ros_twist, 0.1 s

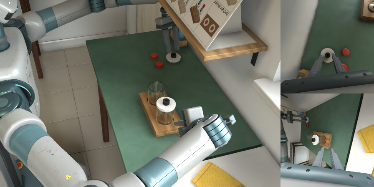R 580 -344 944, 0 71 -71, 1 -71 -71, 26. L 778 231 856, 11 -30 -95, -94 -35 1, 41. Base. Camera 251 -992 1720, 21 72 -66, 96 -27 1

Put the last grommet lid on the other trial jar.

right_twist: {linear: {x: 0.000, y: 0.000, z: 0.000}, angular: {x: 0.00, y: 0.00, z: 0.00}}
right_gripper: {position: 0.026}
left_twist: {linear: {x: 0.010, y: -0.031, z: -0.060}, angular: {x: 0.00, y: 0.00, z: 0.00}}
left_gripper: {position: 0.041}
cmd_vel: {linear: {x: 0.000, y: 0.000}, angular: {z: 0.00}}
